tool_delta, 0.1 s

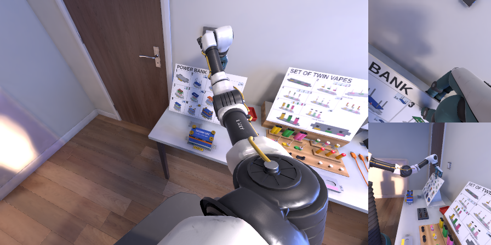R 178 395 711, -6 98 -16, 34 17 92, 0, tips 14 39 124, 24 53 125, 6 53 125, -10 43 56, -22 42 51. Base. Head -39 47. Camera 646, 2 75 66, 100 -2 0

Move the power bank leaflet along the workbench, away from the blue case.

R500501505500500500500t501515494i499493497m499492496r500500500l500500500 B500500500
